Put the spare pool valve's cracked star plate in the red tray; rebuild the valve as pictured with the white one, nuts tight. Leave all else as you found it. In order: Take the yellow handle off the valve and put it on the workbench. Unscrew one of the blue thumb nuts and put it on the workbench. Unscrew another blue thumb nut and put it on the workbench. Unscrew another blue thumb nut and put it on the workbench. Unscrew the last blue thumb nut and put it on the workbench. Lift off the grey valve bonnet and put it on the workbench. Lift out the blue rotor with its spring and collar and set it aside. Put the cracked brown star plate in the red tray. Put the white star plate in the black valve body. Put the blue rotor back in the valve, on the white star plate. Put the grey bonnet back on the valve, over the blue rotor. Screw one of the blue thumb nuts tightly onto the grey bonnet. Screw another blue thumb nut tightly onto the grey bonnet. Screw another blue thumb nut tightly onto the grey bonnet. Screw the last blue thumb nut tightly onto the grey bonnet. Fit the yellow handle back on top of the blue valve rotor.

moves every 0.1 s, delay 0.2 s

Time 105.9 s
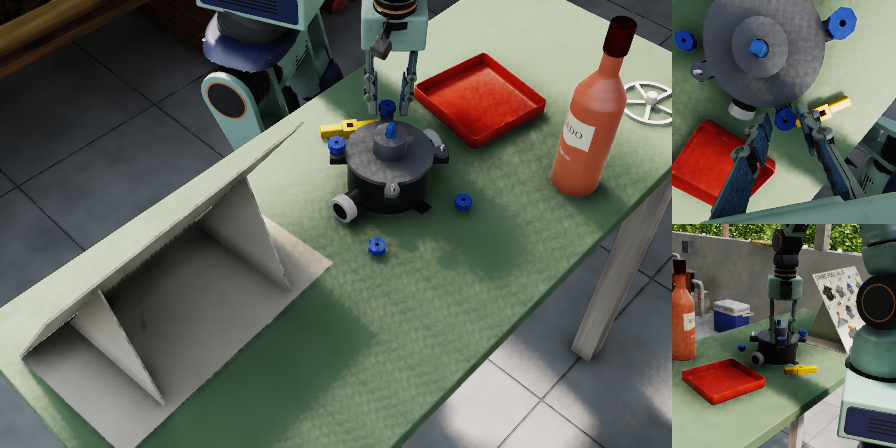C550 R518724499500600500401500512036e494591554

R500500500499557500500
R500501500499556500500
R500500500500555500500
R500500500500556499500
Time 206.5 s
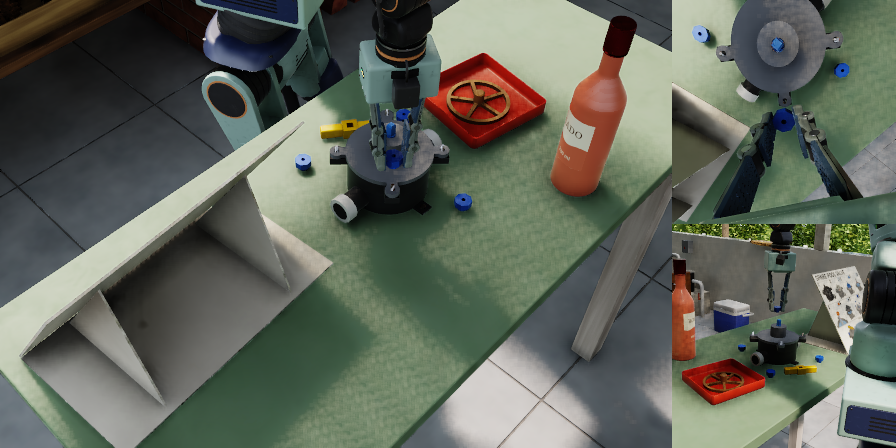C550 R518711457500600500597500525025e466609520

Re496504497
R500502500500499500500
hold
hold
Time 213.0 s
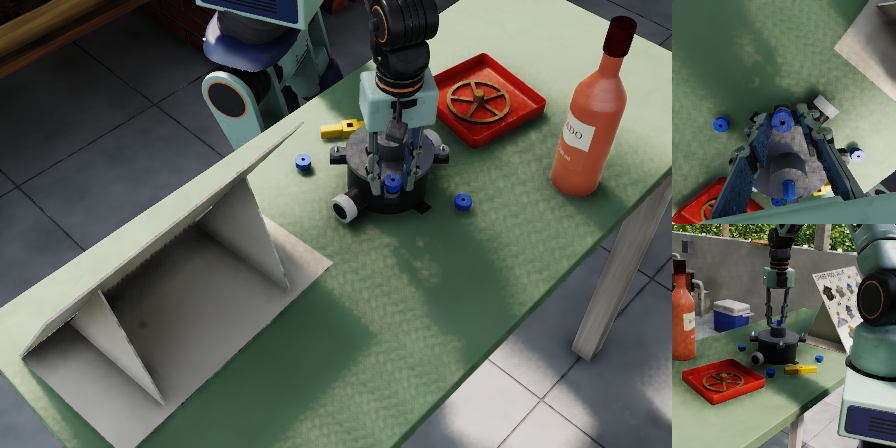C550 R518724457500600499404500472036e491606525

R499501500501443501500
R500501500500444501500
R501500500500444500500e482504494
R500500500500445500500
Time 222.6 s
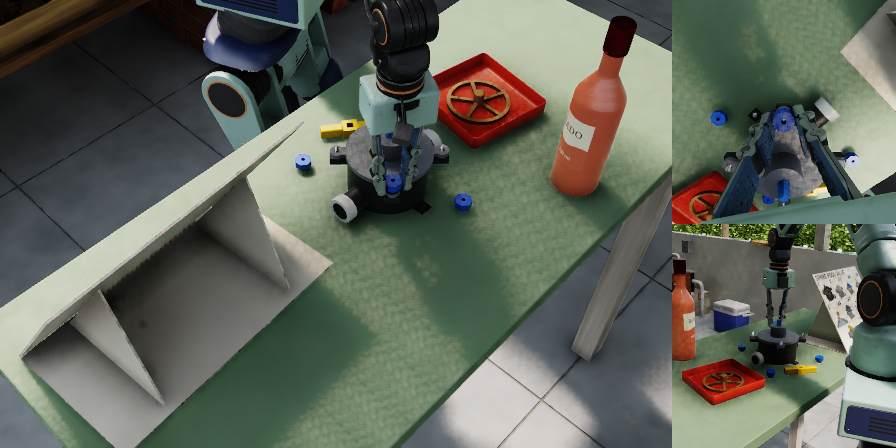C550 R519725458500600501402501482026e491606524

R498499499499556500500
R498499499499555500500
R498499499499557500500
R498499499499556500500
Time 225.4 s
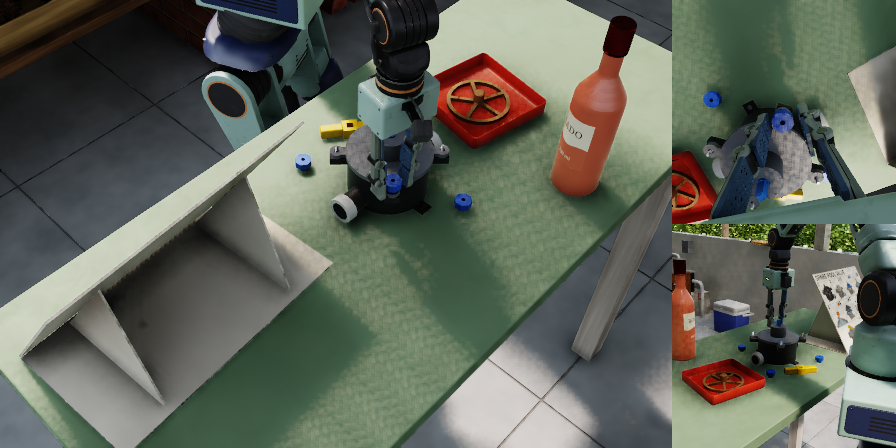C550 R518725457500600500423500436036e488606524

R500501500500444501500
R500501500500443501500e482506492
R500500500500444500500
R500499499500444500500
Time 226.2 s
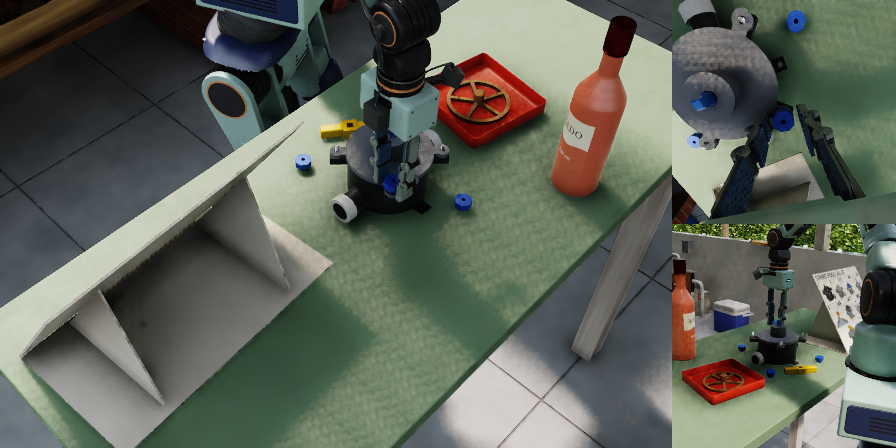C550 R518725457500600500572500431036e475610519

R500500500500448500500
R500501500500467500500
R500500500
hold
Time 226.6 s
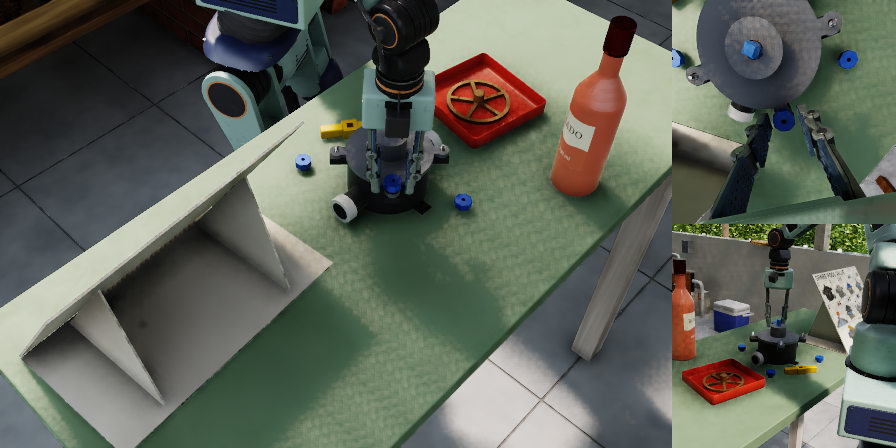C550 R518725457500600500600500501036e468613516

R501500500500500500500
Re498502498
R500500500
hold
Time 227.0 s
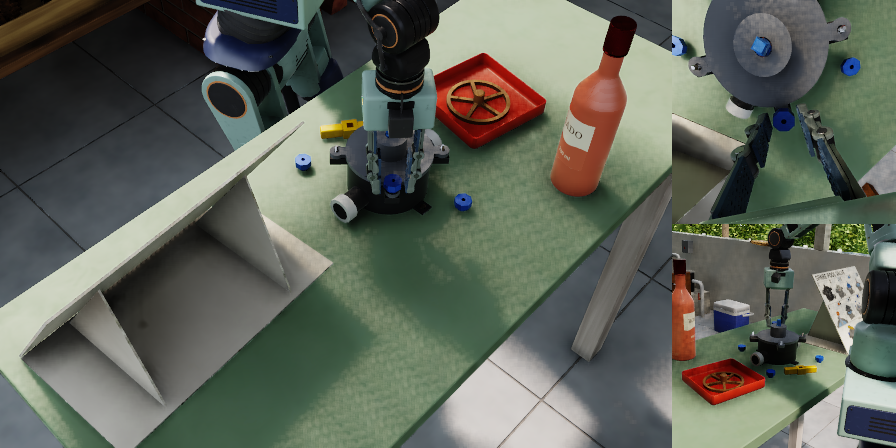C550 R518725457500600500600500505036e468613516

R500500500500501500481
R500500500500502500500
R500500500500507500500
R500500500500525500500
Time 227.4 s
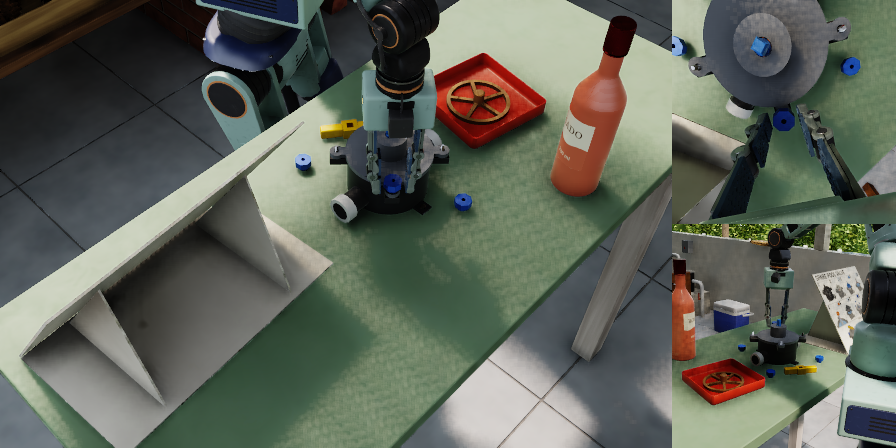C550 R518725457500600500600500504033e467613515

R500500500500543500500
R500500500500552500500
R500500500500553499500
R500500500500553499500
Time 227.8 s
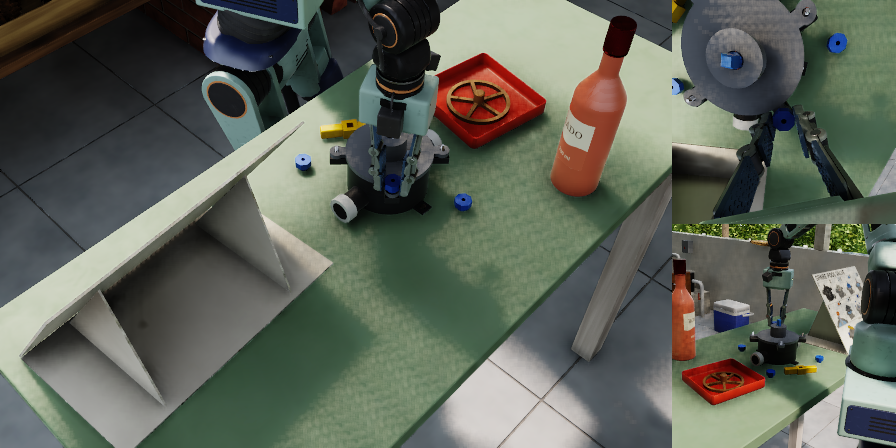C550 R518725457500600500592500460026e470612517

R500500500500554499500
R500500500500554499500e511496505
R500500500500553499500
R500500500499553499500
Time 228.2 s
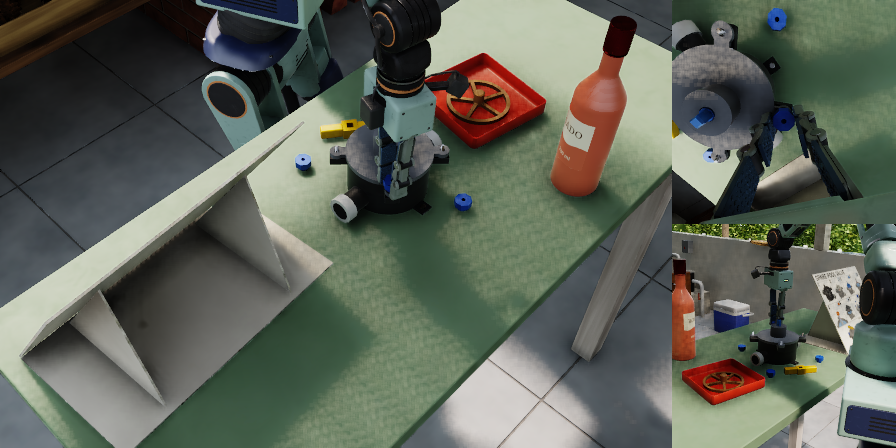C550 R518725458499600500536500407026e478609520

R500500499499552499500
R500500499499553499500
R500500499499554499500
R500500499499554499500
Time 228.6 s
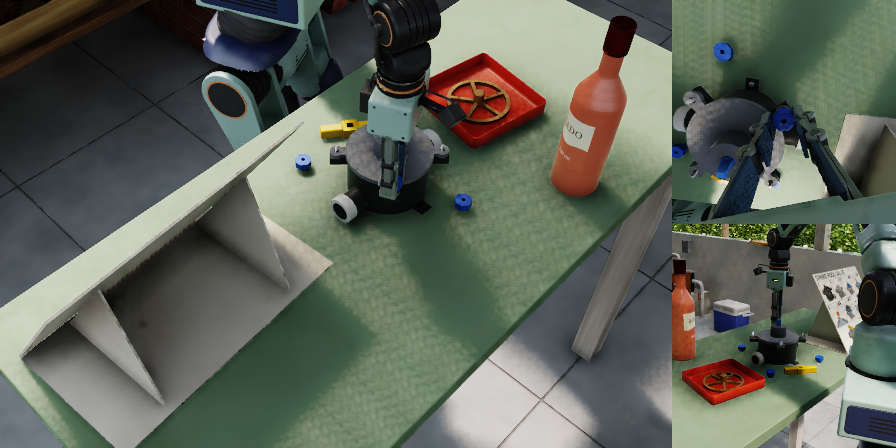C550 R518725458499600501459501409026e483607522

R500500499498553499500
R499500498498553500500
R499500498499553500500e511498505
R499500498499554500500
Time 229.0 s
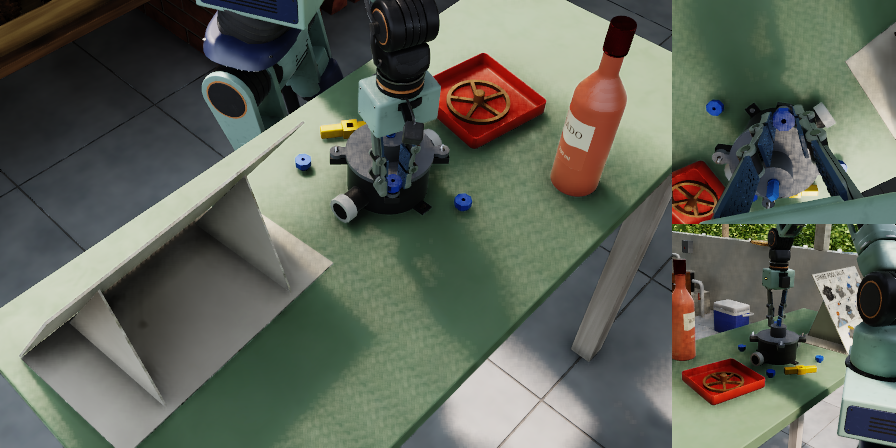C550 R518725458500600501406500466026e490606524

R499500498499553500500
R498500498499553500500
R498500498499554500500
R498500498499554500500
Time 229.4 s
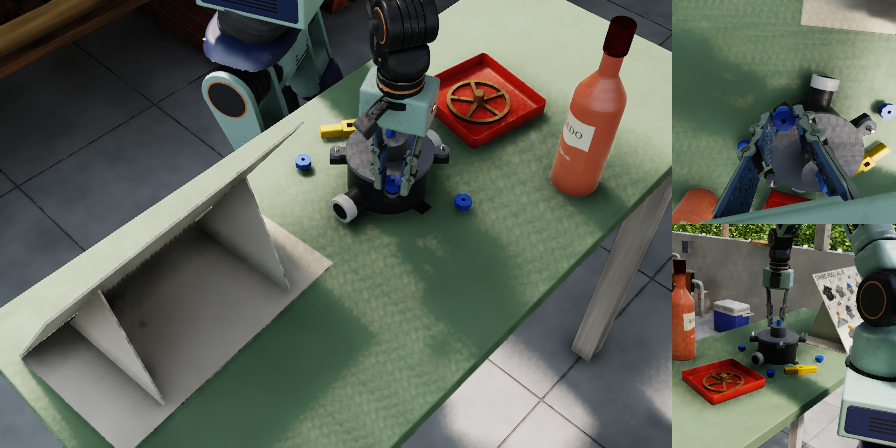C550 R519725458500600501410500543026e496606526

R498500499499554500500
R497500499499553500500
R497500499499554500500e512501505
R497500499499554501500
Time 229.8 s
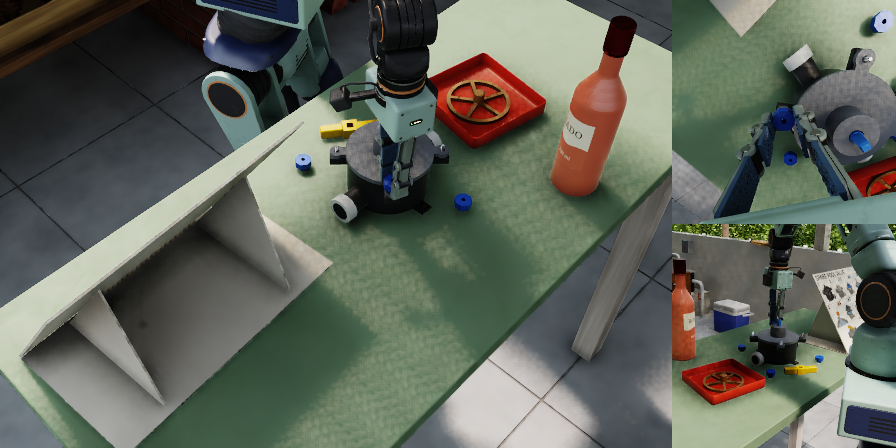C550 R519725458501600501468499595026e502607528

R497500499499552501500
R497500500499545501500
R497500500499536501500
R497500500499525501500
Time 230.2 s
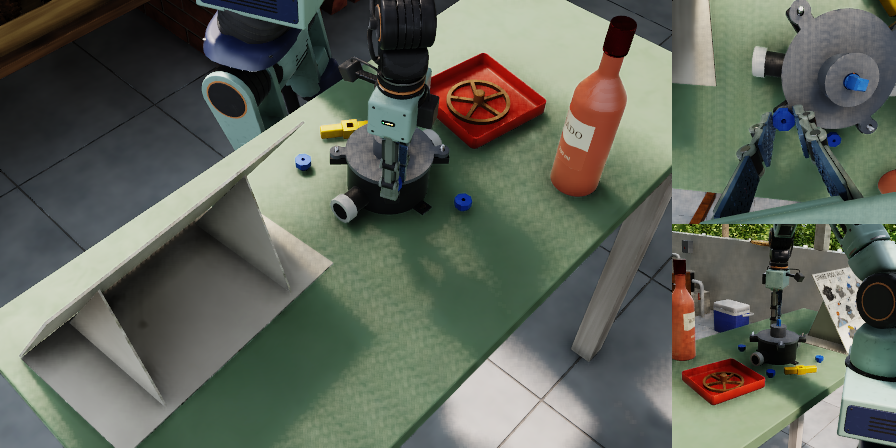C550 R519725458501600501543499590026e508608530

R500500500500497500500
hold
hold
hold
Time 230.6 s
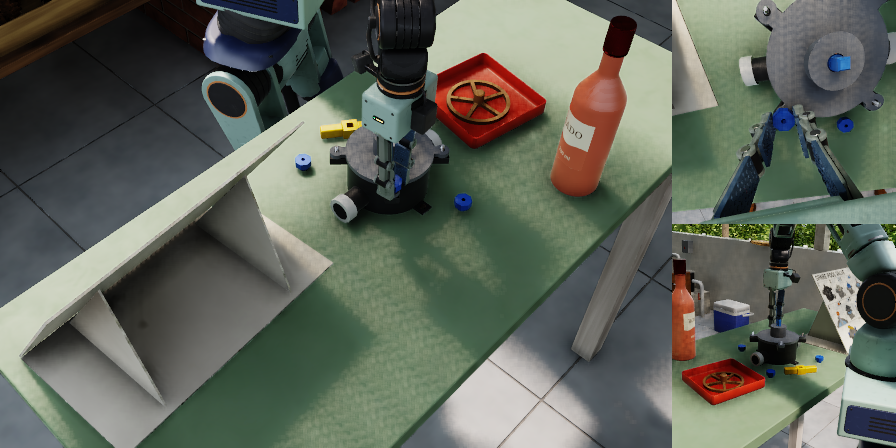C550 R519725457501600501559499581026e511609531

hold
R500500500500499500513
R500499500499499501500
R500494500
R500488501500498500500
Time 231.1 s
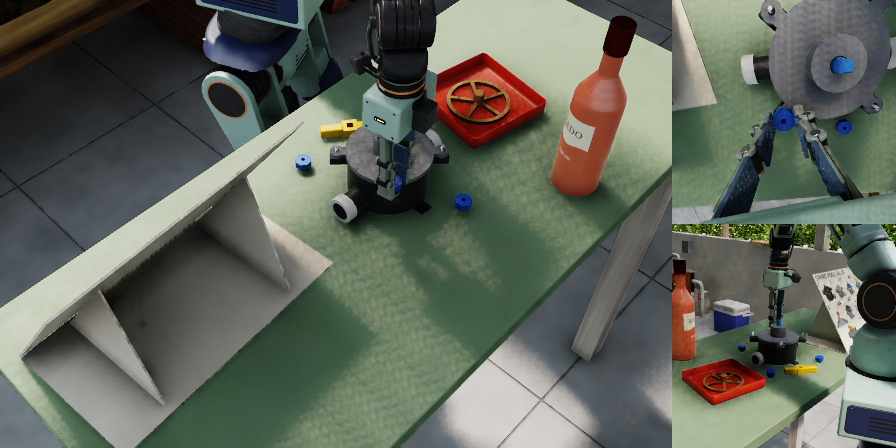C550 R519725457501600501558499581026e511609531

R500478502500494500500
R500469506500489500500
R502465518500482500500
R504468530501477500500
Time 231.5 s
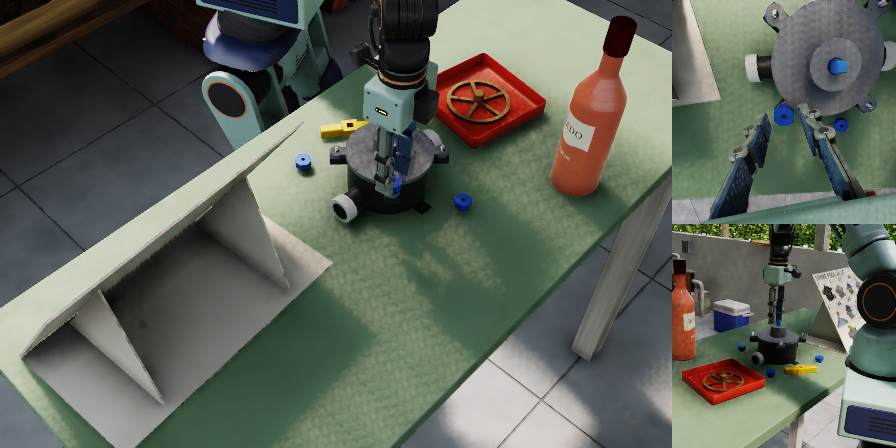C550 R519720458500600500554500584039e510606533

R506476540501474501500
R507485546500473501500
R507494550500473500500
R506501551501473500500
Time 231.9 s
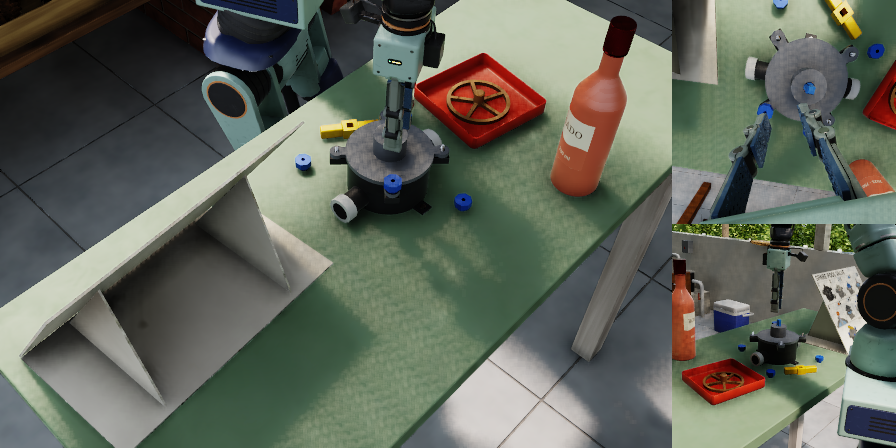C550 R520707469500600500525500597039e503596545

R506507549502473501500
R507513548501473501500
R507520546501473500500
R506526544501473500500
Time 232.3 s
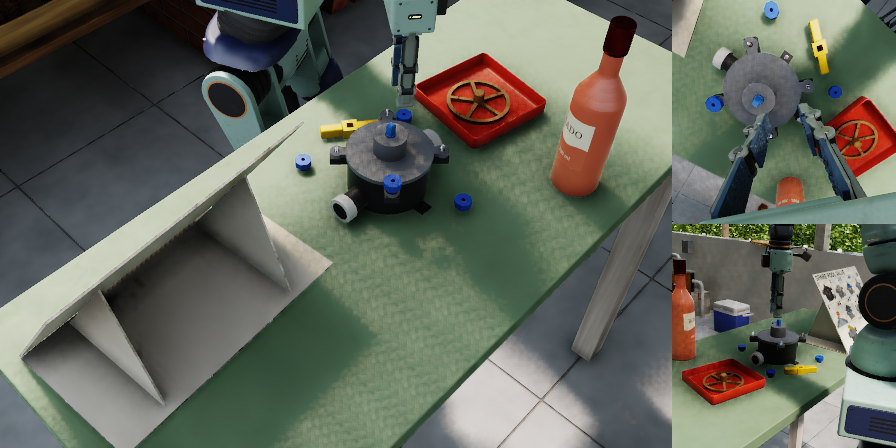C550 R523707491500600500484500599039e495589559

R505532537501474500500
R505538531501473500500
R503539520501476500500
R501537511501480500500
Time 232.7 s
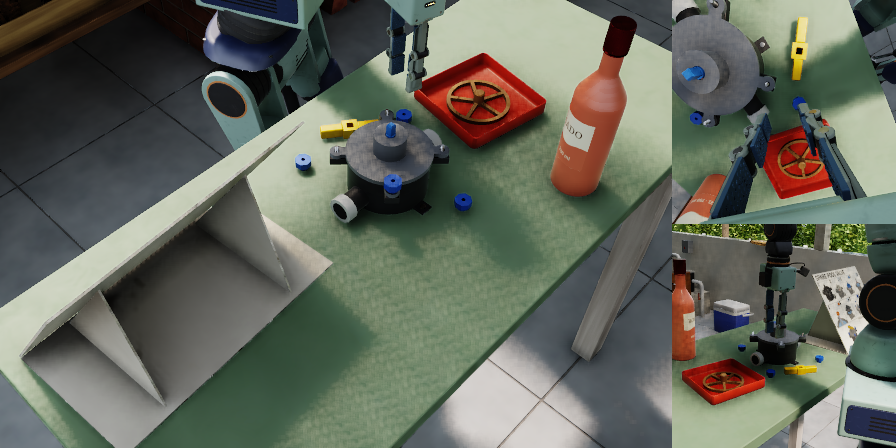C550 R525718510500600500447500585039e493587564

R500528505500488500500
R500517502
R500507500
hold
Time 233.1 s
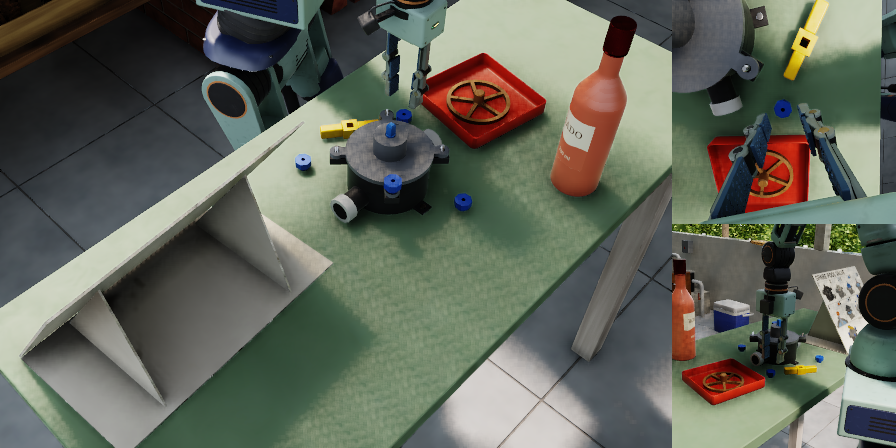C550 R526733516500600500424500565039e500590558

hold
hold
R500504500
R501509500500501500500
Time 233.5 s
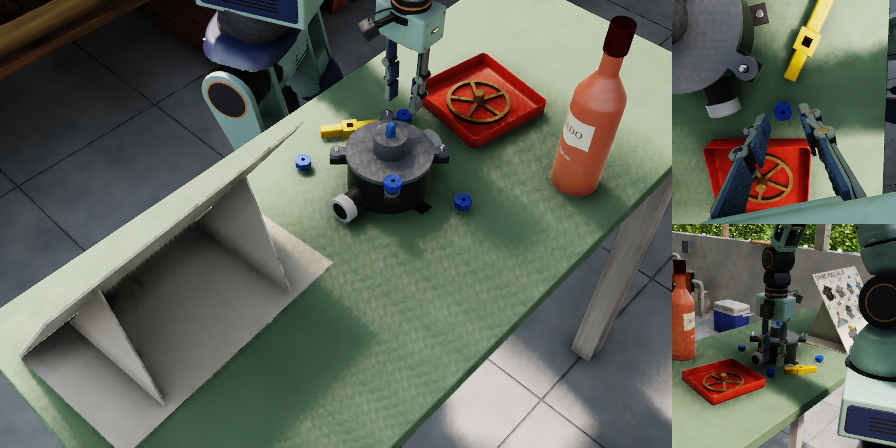C550 R525735516500600500424500565039e501591556

R501517500
R502521500
R501518500
R500512500
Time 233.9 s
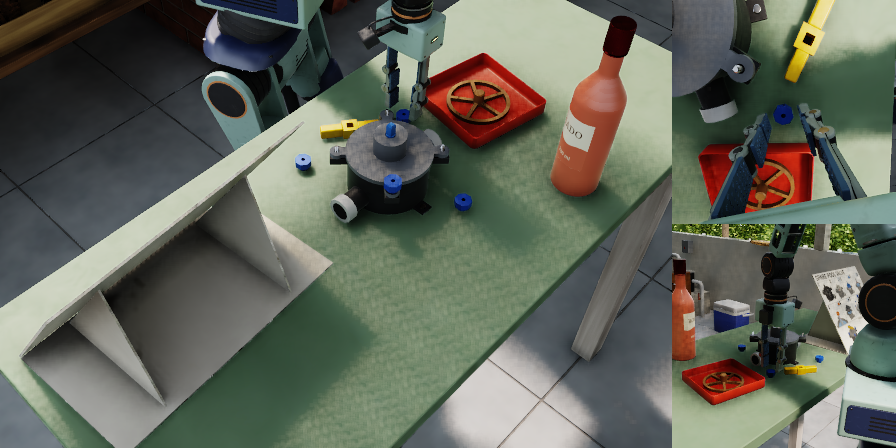C550 R526740516500600500425500566039e504593554

R500505500
hold
hold
R500500500500500500480
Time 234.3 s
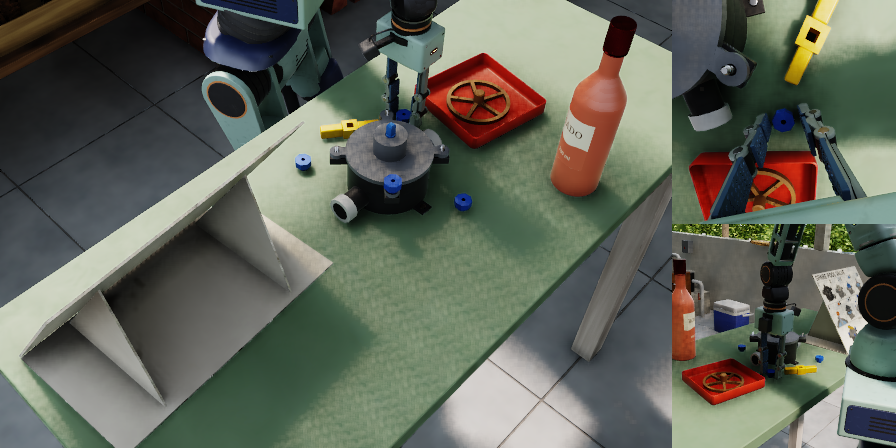C550 R526744516500600500425500566039e507596550

hold
hold
hold
hold
hold
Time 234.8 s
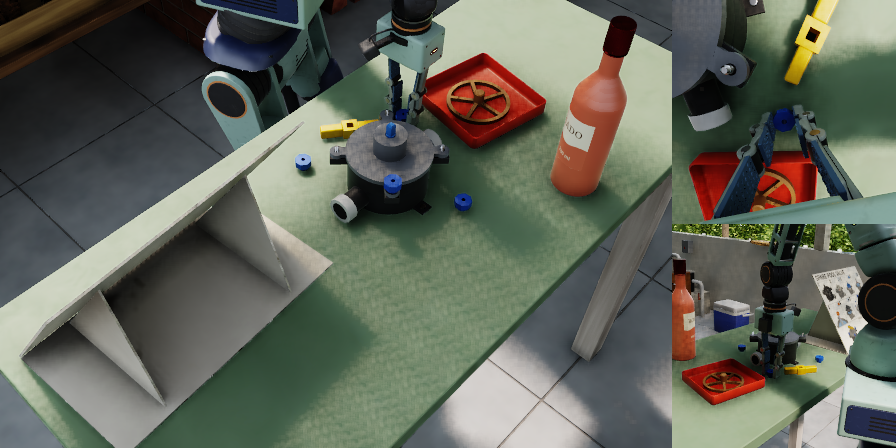C550 R526744516500600500425500566025e507596550

R500500500500500500493
R500500500500500500504
hold
hold
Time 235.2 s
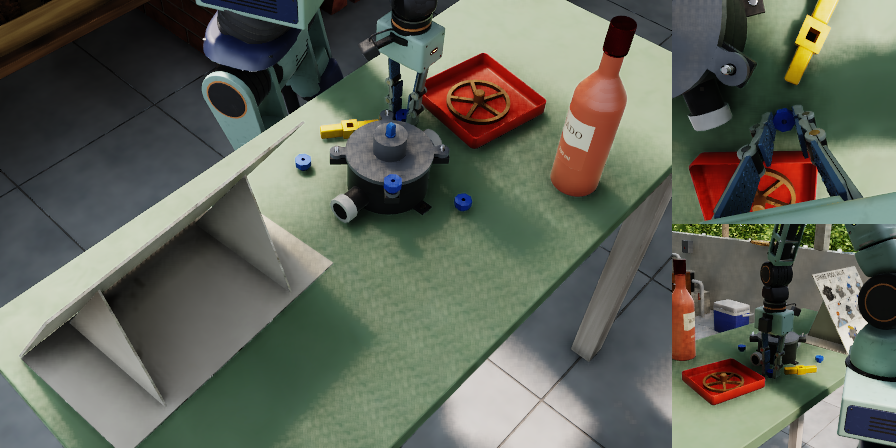C550 R526744516500600500425500566025e507596550

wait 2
R500494500
R500488500500496500500
R500486500501482500500
R500487500501468500500
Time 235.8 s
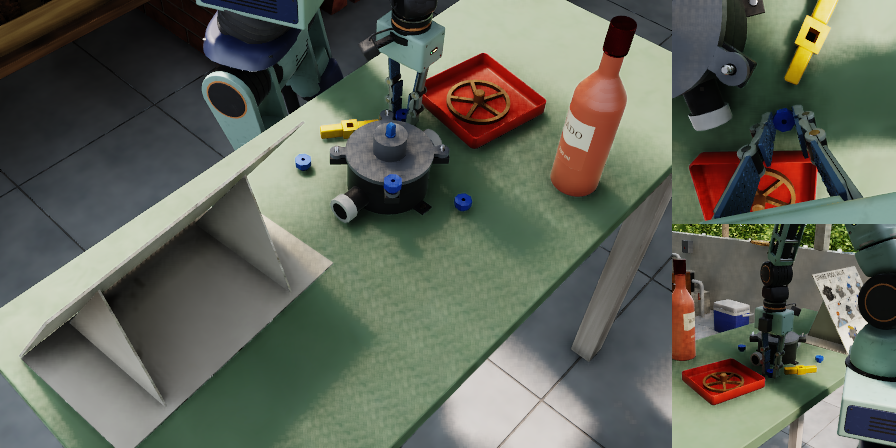C550 R526744516500600500425500566025e507595550

R500487499500458500500
R500486498500453500500
R499485498500451500500
R499484497500450500500
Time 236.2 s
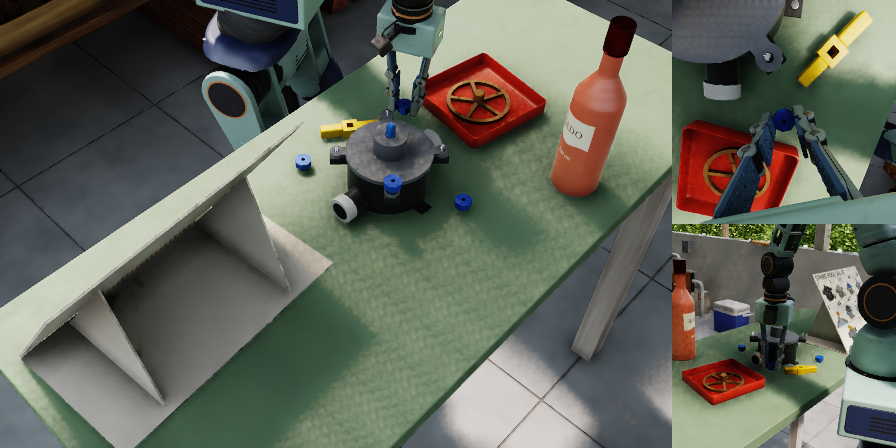C550 R526738516500600500405500530025e501592553

R498485497500451500500
R498485496500450501500
R498486495500450501500
R497486495500450500500
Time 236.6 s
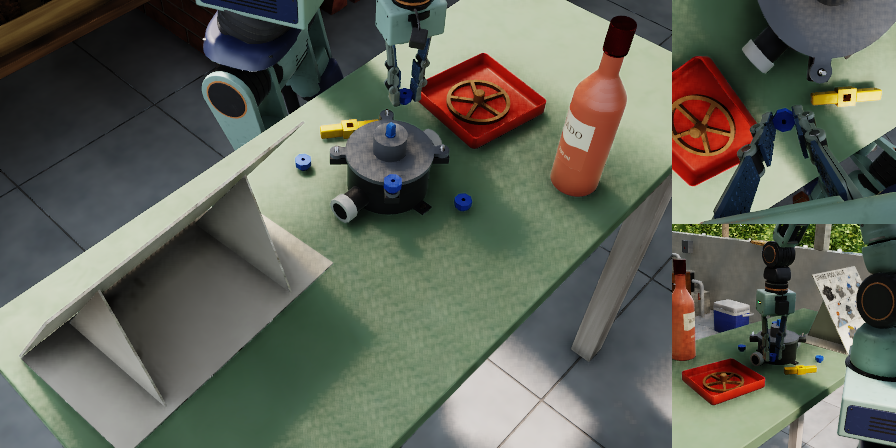C550 R526731514500600500409501458025e493590554

R497486495500450500500
R497486494500451500500
R497487493500450501500
R496488493500451501500
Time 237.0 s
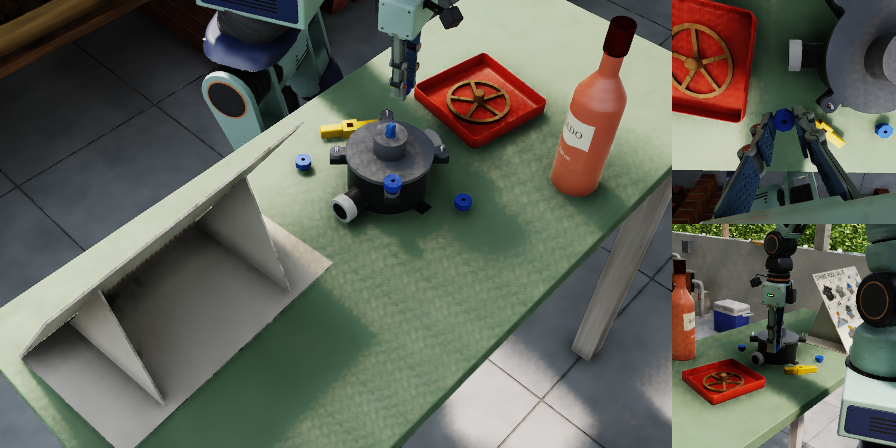C550 R524725512500600500461500408025e488588556

R496487493500451500500
R496488493500451500500
R495488492500450500500
R495488490500450500500e491499500
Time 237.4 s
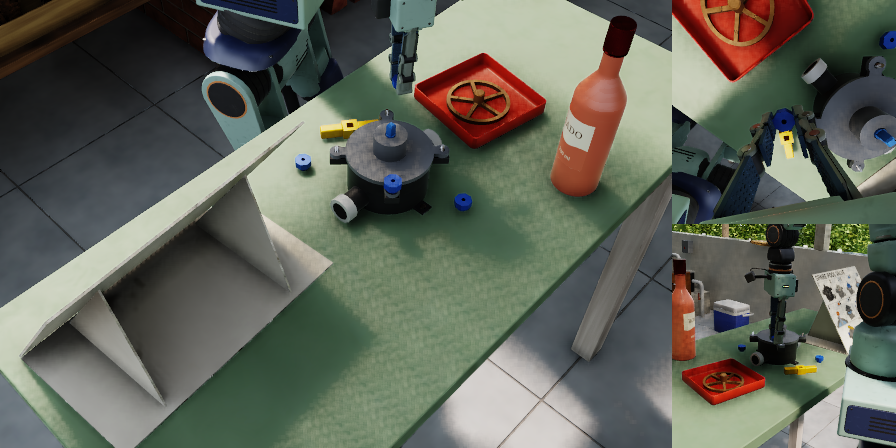C550 R523719509500600500533500406025e485587558

R495489490500451500500e491499499
R494490490499450500500
R494491490499450500500
R494492490500452501500
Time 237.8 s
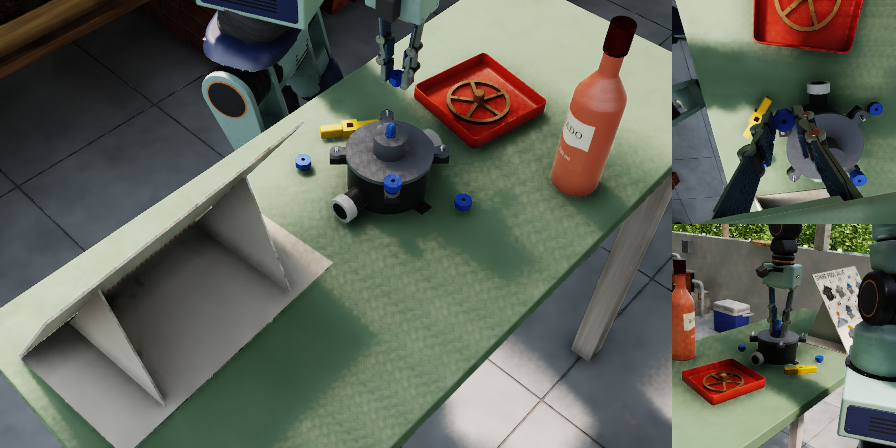C550 R521714506500600501588500453025e481587558

R495496489500455501500
R495500489500460500500
R497505494500473500500
R499507498499486500500
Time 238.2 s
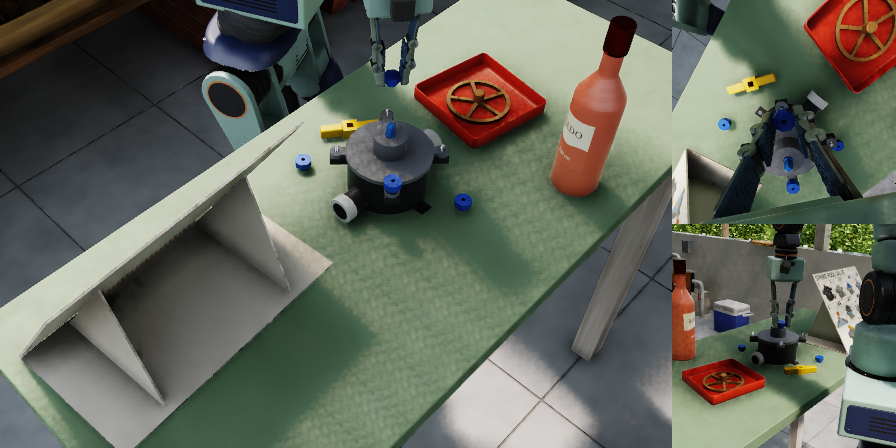C550 R518711501500600500598500522025e479587557

R500505500499495500500
hold
hold
hold
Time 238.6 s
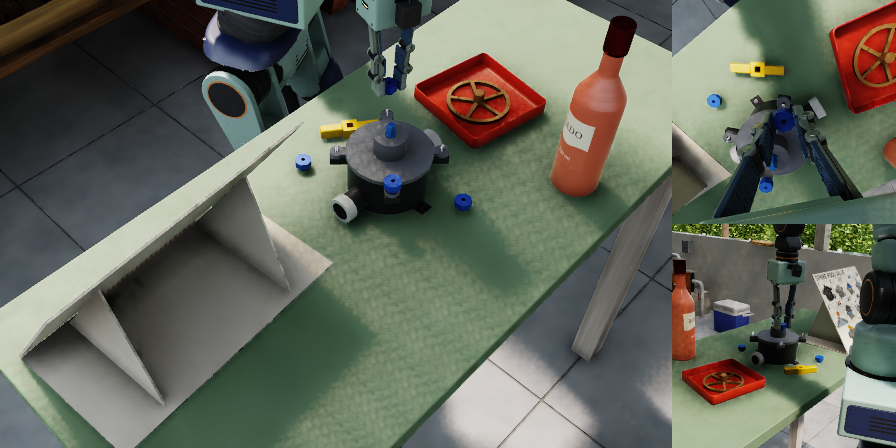C550 R518713499500600500588500547025e478588555

R500504501
R499509501
R499514500501499500500
R500515500
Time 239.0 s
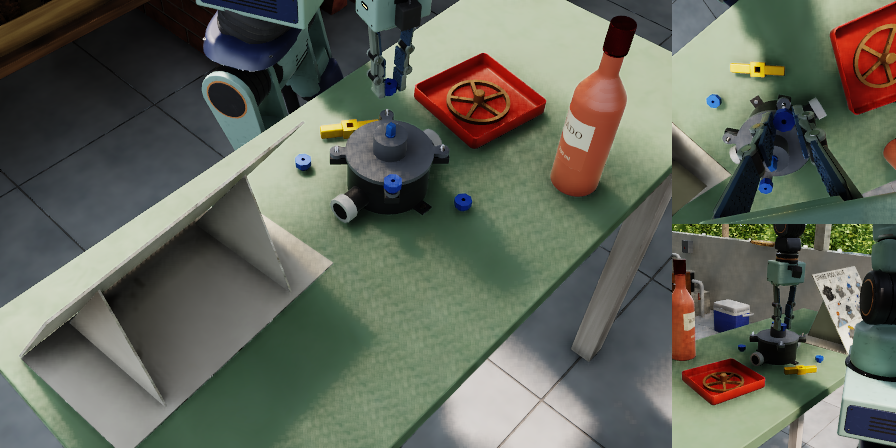C550 R518714500500600500588500547025e479588555

R500513500
R500511500
R500508500
R500506500
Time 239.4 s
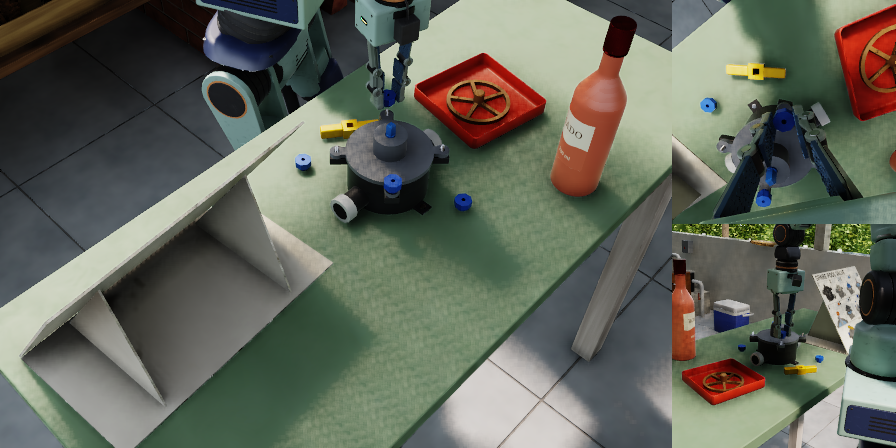C550 R517720500500600501588500548025e479589550

R500505500
R500505500
R500505500
R500504500
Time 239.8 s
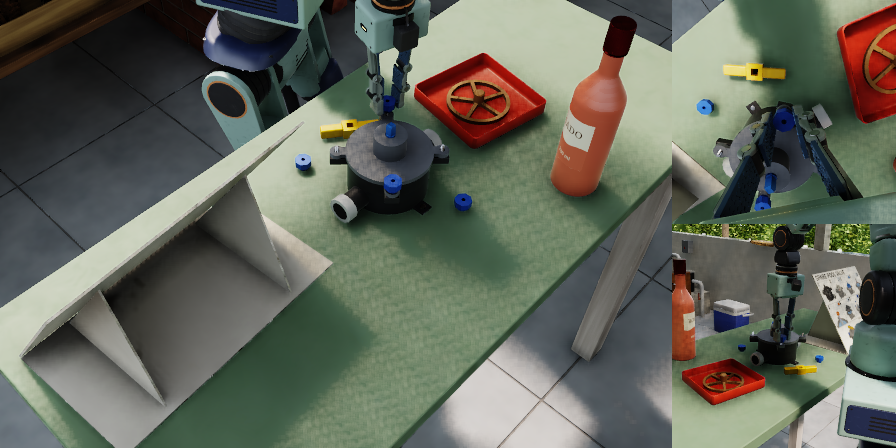C550 R517723499500600501588500548025e479590548

R500504500
hold
R500503501
hold
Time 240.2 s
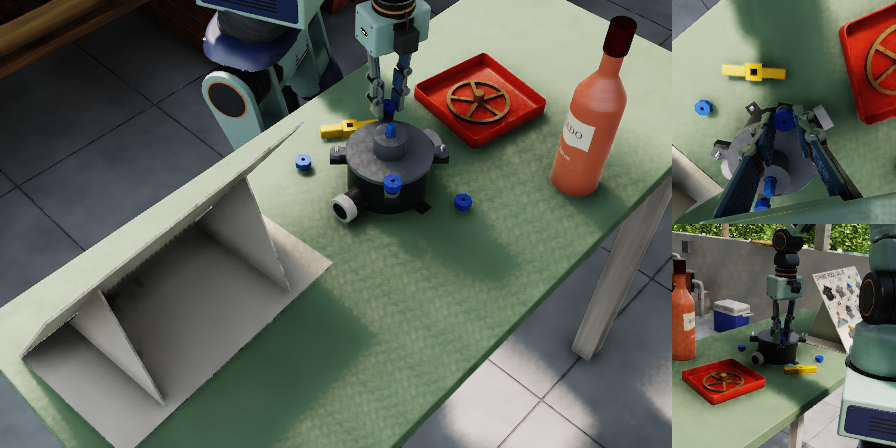C550 R517724499500600501588500548025e479591546

hold
R500502501500523499500
R500501501500545499500
R500501501500553500500
R500501500500555500500
